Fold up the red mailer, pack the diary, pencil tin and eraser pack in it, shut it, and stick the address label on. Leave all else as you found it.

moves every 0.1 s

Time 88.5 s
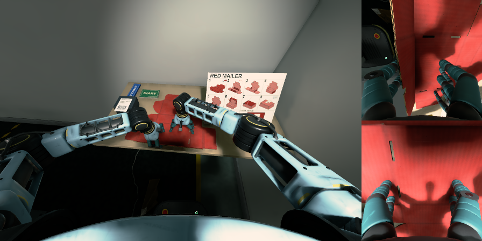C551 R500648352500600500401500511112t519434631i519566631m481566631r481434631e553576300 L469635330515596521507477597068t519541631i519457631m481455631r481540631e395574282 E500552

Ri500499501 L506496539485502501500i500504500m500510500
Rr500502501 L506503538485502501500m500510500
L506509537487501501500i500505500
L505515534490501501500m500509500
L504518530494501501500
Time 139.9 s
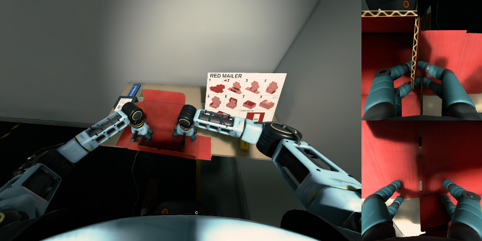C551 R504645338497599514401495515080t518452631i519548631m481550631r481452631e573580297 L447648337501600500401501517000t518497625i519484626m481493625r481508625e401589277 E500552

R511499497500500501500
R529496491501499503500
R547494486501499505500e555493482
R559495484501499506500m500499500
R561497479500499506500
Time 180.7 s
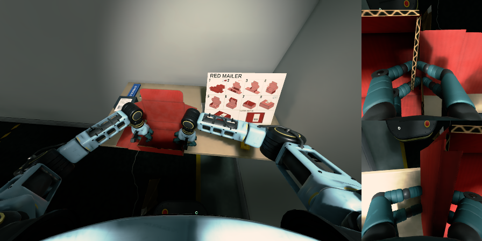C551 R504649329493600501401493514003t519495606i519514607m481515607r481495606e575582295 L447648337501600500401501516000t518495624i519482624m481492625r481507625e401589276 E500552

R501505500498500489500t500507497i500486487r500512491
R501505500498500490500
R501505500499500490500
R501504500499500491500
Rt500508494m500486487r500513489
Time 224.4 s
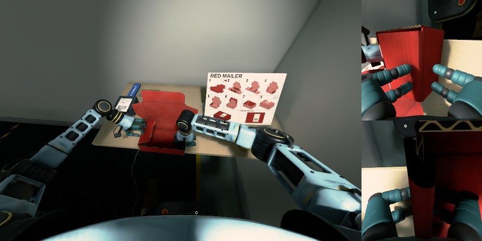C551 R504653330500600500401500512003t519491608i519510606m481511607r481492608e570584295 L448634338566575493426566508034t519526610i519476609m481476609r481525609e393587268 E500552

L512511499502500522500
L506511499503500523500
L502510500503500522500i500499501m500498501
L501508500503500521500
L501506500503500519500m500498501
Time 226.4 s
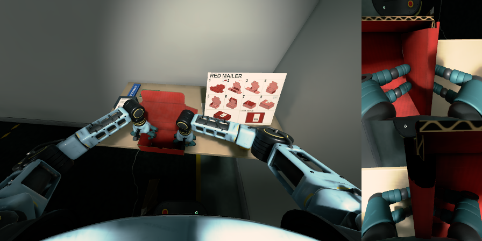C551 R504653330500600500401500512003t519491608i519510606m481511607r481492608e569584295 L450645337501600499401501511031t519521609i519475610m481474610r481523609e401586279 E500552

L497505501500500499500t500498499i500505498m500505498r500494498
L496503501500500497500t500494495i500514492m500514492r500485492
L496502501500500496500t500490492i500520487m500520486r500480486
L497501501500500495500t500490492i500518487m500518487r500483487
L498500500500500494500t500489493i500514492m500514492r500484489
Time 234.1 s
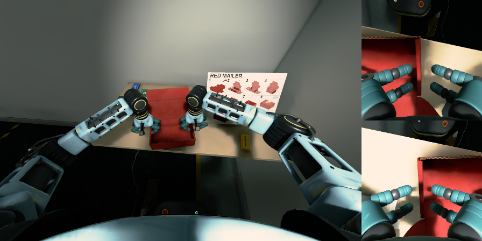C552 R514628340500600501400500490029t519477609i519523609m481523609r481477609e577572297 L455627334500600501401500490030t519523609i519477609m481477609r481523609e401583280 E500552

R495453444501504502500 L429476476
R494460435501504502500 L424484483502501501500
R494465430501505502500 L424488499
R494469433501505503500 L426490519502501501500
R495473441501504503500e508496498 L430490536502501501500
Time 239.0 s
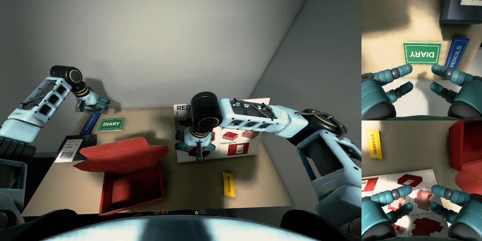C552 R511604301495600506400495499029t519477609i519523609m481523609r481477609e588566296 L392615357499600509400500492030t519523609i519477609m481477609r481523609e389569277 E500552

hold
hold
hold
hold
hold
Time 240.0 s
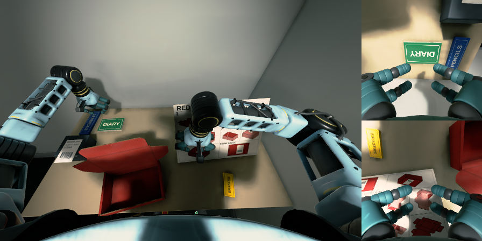C552 R511604301495600505400495499029t519477609i519523609m481523609r481477609e587566296 L392615357499600508400500492045t519531616i519470615m481470615r481530615e389569276 E500552

Lt500550510i500440507m500440507r500560507
Lt500554495i500445496m500445496r500555496
hold
Li500482490m500482490r500518490
Lt500507495m500492494
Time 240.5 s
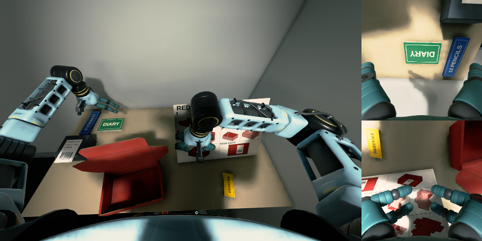C552 R511604301495600505400495499029t519477609i519523609m481523609r481477609e587566296 L392615357499600508400500492112t519592615i519408615m481408615r481592615e389569276 E500552

hold
L501504499t500499500i500501500m500501500r500499500
L500521501t500494504i500509507m500509507r500491507
L500539502t500496503i500504503m500504503r500496503
L500552504t500492506i500513509m500513509r500487509
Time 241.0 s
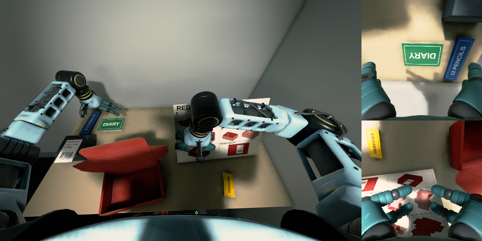C552 R511604301495600505400495499029t519477609i519523609m481523609r481477609e587566296 L391622358499600508400500492112t519589617i519411618m481411618r481589617e389571277 E500552

L500555504t500498501i500500499m500500499r500499500
L500551503501501500500t500501499i500498498m500498498r500502498
L500543502
L500534501
L500525501
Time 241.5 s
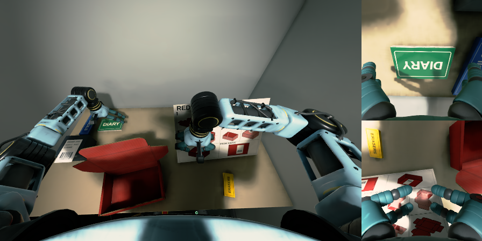C552 R511604301495600505400495499029t519477609i519523609m481523609r481477609e587566296 L391641359500600508400500493112t519589617i519411617m481411617r481588617e394577278 E500552

L500515500
hold
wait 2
L501499499
hold
L501503499
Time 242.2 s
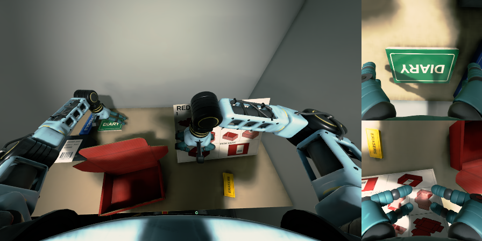C552 R511604301495600505400495499029t519477609i519523609m481523609r481477609e587566296 L391644360499600509400500493112t519589617i519411617m481411617r481589617e395578279 E500552

L501508500
L501511500
L501511500
L501509499
L501507499
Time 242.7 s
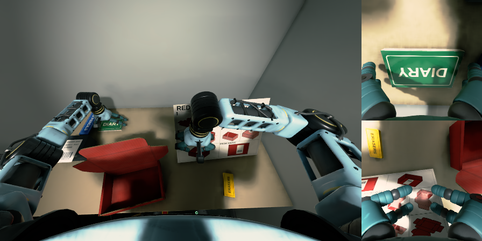C552 R511604301495600505400495499029t519477609i519523609m481523609r481477609e587566296 L391648360499600509400500493112t519589617i519411617m481411617r481589617e397579280 E500552

L501505499
hold
hold
hold
hold
Lt500494503i500506503m500506503r500494503
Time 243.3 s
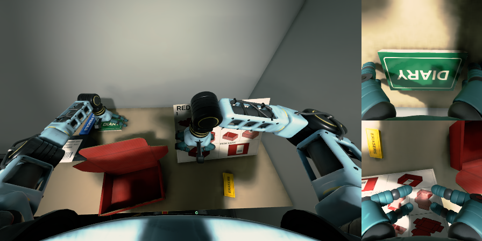C552 R511604301495600505400495499029t519477609i519523609m481523609r481477609e587566296 L391649360499600509400500493112t519588617i519411617m481411617r481588617e398579280 E500552

hold
Lt500494503i500506503m500506503r500494503
Lt500494504i500505504m500505504r500495504
Lt500494504i500506504m500506504r500494504
Lt500500501
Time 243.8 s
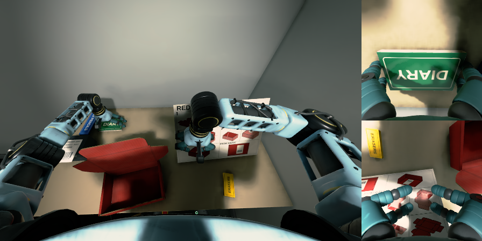C552 R511604301495600505400495499029t519477609i519523609m481523609r481477609e587566296 L391649360499600509400500493112t519579623i519420623m481421623r481579623e398579280 E500552

Lt500501499i500501501m500506504r500494504
Lt500496502i500506503m500505503r500495503
Lt500489505i500515507m500513506r500486506
Lt500485507i500524509m500524508r500476509
Lt500485507i500525509m500525509r500474509
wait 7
L501498499
L501492498
L501484497
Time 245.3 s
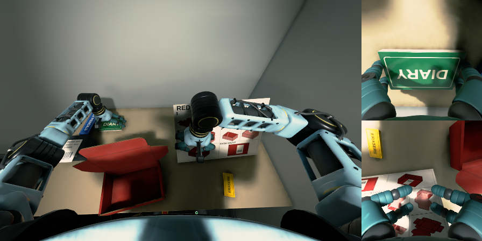C552 R511604301495600505400495499029t519477609i519523609m481523609r481477609e587566296 L391648360499600509400500493112t519577624i519423624m481424625r481577625e397579280 E500552

L500478497
L501476497
L501483497
hold
hold
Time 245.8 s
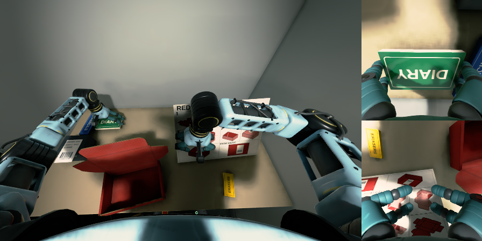C552 R511604301495600505400495499029t519477609i519523609m481523609r481477609e587566296 L391642359499600509400500493112t519577624i519423624m481424625r481577625e395577278 E500552

hold
hold
L501483499
L501467498
L500449496500499500500
L499442489
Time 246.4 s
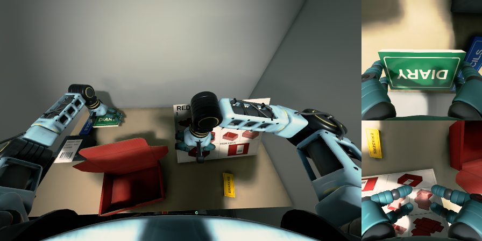C552 R511604301495600505400495499029t519477609i519523609m481523609r481477609e587566296 L391634359499600509400500492112t519577624i519423624m481424625r481577625e393575277 E500552

L495446475
L492456459500498500500e468483466
L488470444499497500500t500487506m500525509e463480452
L487480437e463474444
L488486439499497499500
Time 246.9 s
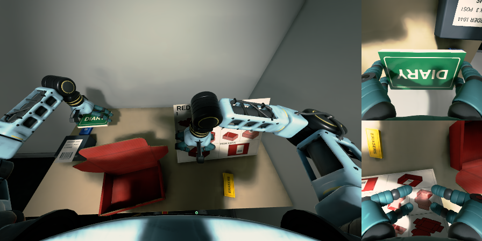C552 R511604301495600505400495499029t519477609i519523609m481523609r481477609e588566296 L388618344498600510401499489112t519578624i519423624m481424625r481577625e380568263 E500552

L490490446
L493492457498498499500
L494494467
L497496479
hold
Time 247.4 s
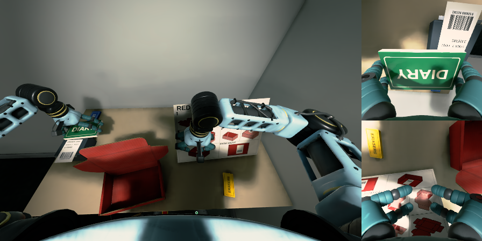C552 R511604302495600505400495499029t519477609i519523609m481523609r481477609e588566296 L384615328499600509401500487112t519578624i519423624m481424625r481577625e373556248 E500552

L500498494
hold
hold
hold
B496500501
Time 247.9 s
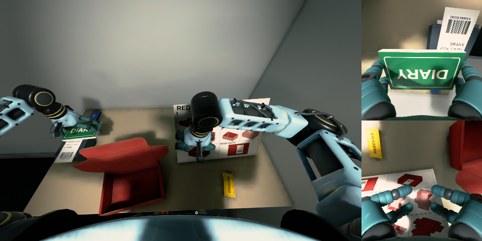C552 R511604301495600505400495499029t519477609i519523609m481523609r481477609e588566296 L384615327499600508401500487112t519578624i519423624m481424625r481577625e373555247 E500552

B485501505
B470502511
B456503516
B446503520
Li500523508r500474508 B441504522
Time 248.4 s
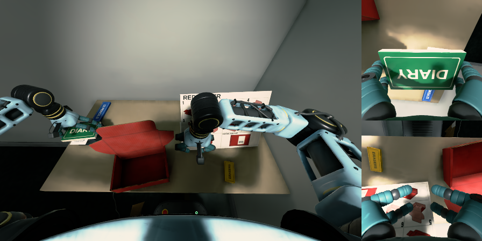C552 R511604301495600506400495499029t519477609i519523609m481523609r481477609e589566298 L384615326499600508401500487112t519578624i519423624m481424625r481577625e373554250 E500552

B441504522
B447503519
B457502516
B470502511
B486501505
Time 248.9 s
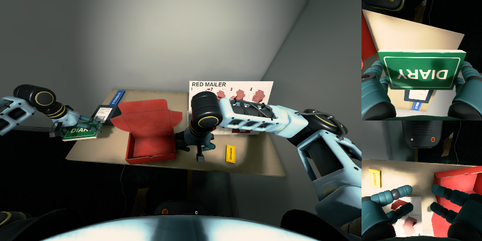C551 R511604302495600506400495499029t519477609i519523609m481523609r481477609e588566298 L384615328499600509401500487112t519578624i519423624m481424625r481576624e373556250 E500552

hold
hold
hold
hold
hold
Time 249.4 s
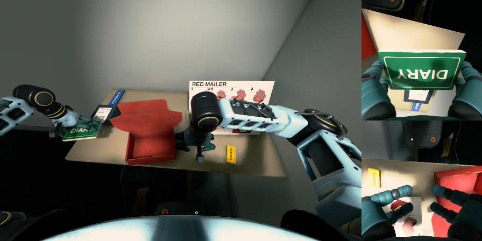C552 R511604301495600505400495499029t519477609i519523609m481523609r481477609e588566295 L384615327499600508401500487112t519578624i519423624m481424625r481576624e373555247 E500552

hold
hold
Lt500488505m500526508r500473509
hold
hold
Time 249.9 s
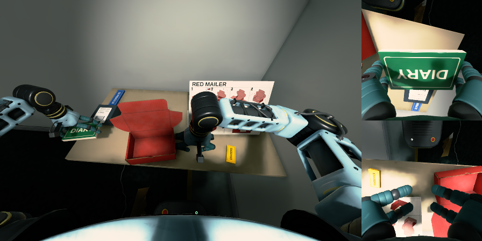C552 R511604301495600505400495499029t519477609i519523609m481523609r481477609e588566296 L384615327499600508401500487112t519578624i519423624m481424625r481576624e373555247 E500552

hold
hold
hold
L511501488
L522503475
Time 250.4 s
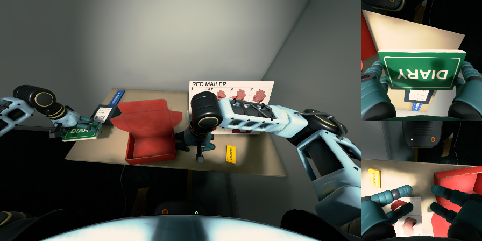C552 R511604301495600505400495499029t519477609i519523609m481523609r481477609e588566296 L385615326499600508401500487112t519578623i519423624m481424625r481576624e373555246 E500552

L534505460
L543507451
L550508450
L557509455
L563509471
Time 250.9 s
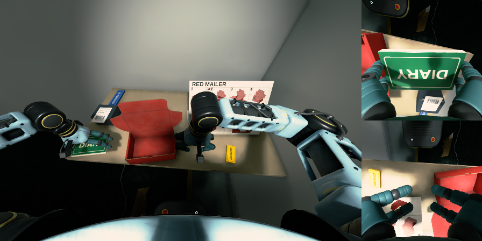C552 R511604302495600505400495499029t519477609i519523609m481523609r481477609e588566296 L403619309498600509401499487112t519578623i519423624m481424625r481577624e372542239 E500552

L568510488
L571509502
L572508510
L572506514
L572505515e536569552
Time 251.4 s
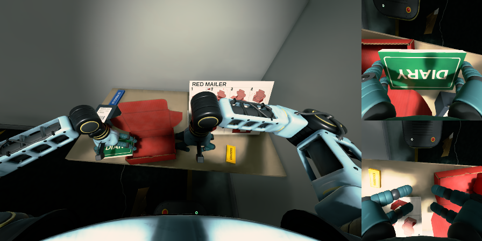C552 R511604302495600505400495499029t519477609i519523609m481523609r481477609e588566296 L430623311499600508401500487112t519578623i519423624m481424625r481577624e375565251 E500552

L572503517501499500500i500522508r500472509e543558554
L572503519
L570505522
L565511523
L548528520
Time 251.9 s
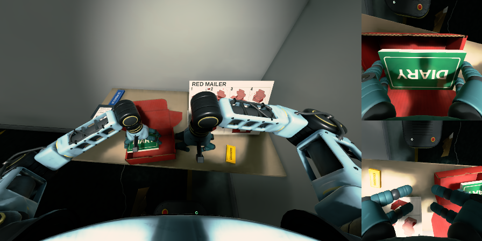C552 R510604301495600505400495499029t519477609i519523609m481523609r481477609e587566296 L457625319498600508401499486112t519578623i519423624m481424625r481576624e394584271 E500552

L528546515
L512554509
L503553504
L500543501
L499534499
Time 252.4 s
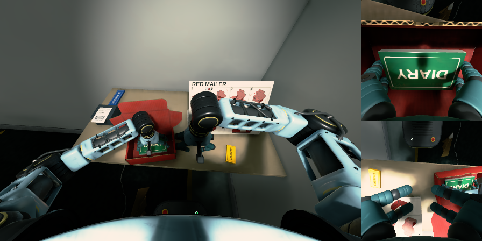C552 R510604301495600505400495499029t519477609i519523609m481523609r481477609e587566296 L462643323498600508401499486112t519578623i519423624m481424625r481576624e402591273 E500552

L498521498
L498511498
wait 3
L500499499
hold
hold
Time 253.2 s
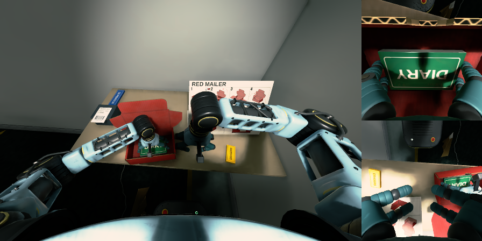C552 R510604301495600505400495499029t519477609i519523609m481523609r481477609e587566296 L462648323499600509401500486112t519578623i519423624m481424625r481576624e402592272 E500552

hold
L500500499t500490505i500518507m500522508r500476509
Lt500496502i500507503m500509504r500490504
Lt500501500i500499500m500499500r500501500
Lt500503498i500497498m500497498r500503498
Lt500505497i500496497m500496497r500505497
Lt500507496i500493496m500492495r500507495
Lt500504498r500506496
Lt500502499i500496498
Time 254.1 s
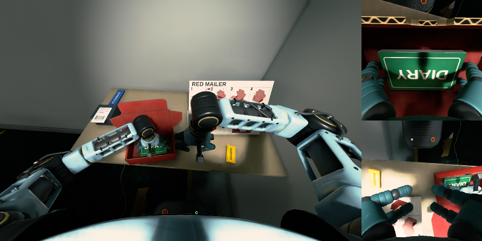C552 R510604301495600505400495499029t519477609i519523609m481523609r481477609e587566296 L462648323499600508401500486112t519586619i519415620m481416620r481583620e402592272 E500552

Lm500498499
hold
L500498499
L500480496
L500457491
L495438487500496500500
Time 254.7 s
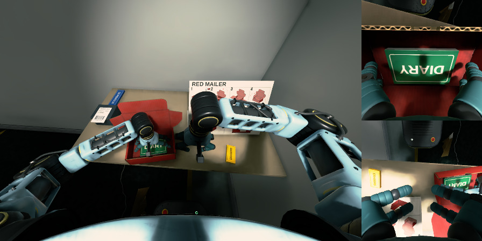C552 R510604301495600505400495499029t519477609i519523609m481523609r481477609e587566296 L462641322499600509401500486112t519586619i519414619m481414619r481584620e401591272 E500552

L488431483499491500500
L469443480498479499500
L449462477497466497500
L433480475496455497500
L424489475496449496500
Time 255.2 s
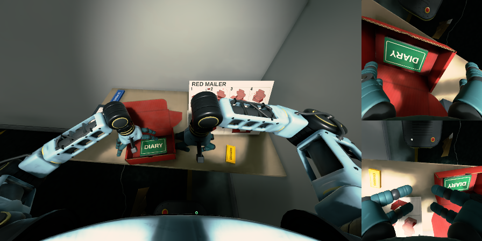C552 R510604301495600505400495499029t519477609i519523609m481523609r481477609e587566296 L446623314500600506413503450112t518586619i519414619m481414619r481584620e389584266 E500552

L422493474496447496500
L421495474496447497500
L421495474496447497500
L422495475496448497500e479378457
L423494476496448497500
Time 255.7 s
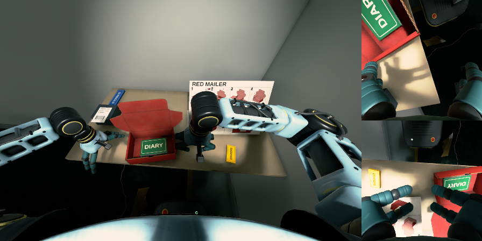C552 R511604302495600505400495499029t519477609i519523609m481523609r481477609e588566296 L415622304503600501468502405112t518586619i519414619m481414619r481584620e372553243 E500552

L422493478497447496500
L425491491499446496500
L431491509501446496500
L439492531502447496500
L447493548503447497500
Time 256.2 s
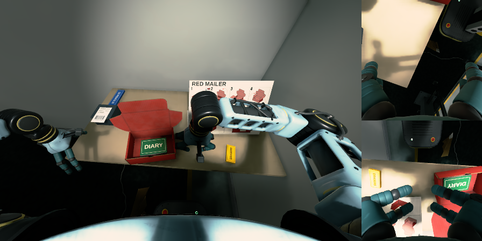C552 R510604302495600505400495499029t519477609i519523609m481523609r481477609e587566296 L389619304507600504533501406112t519586619i519414619m481414619r481584620e374527236 E500552

L452493560504448497500
L454492565505448498500
L454492566505447498500
L454494564505447498500e510594540
L459496557504450497500
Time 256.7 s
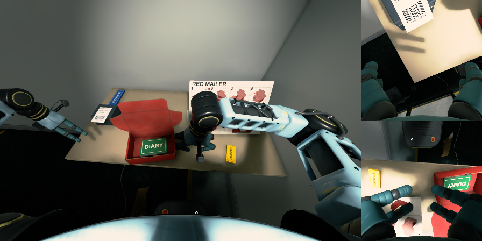C552 R511604302495600506400495499029t519477609i519523609m481523609r481477609e588566296 L368616331506599515590501457112t519586619i519414619m481414619r481584620e372555245 E500552

L467497551503456498500
L477497543502466499500
L483496534502474501500
L489496522502483502500
L495497511501491502500
